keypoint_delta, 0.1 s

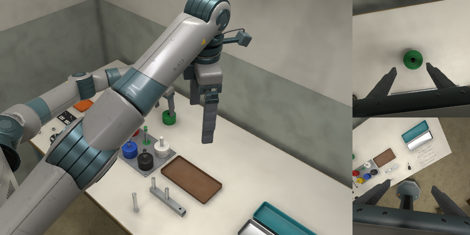R 58 540 620, 0 100 0, 16 0 -99, 128. L -58 1095 1322, 9 99 10, 74 0 -68, 92. Camera 1183, 0 66 76, 100 0 0

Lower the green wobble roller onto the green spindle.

R500500500501500500501501500 L519510507506498508506497508
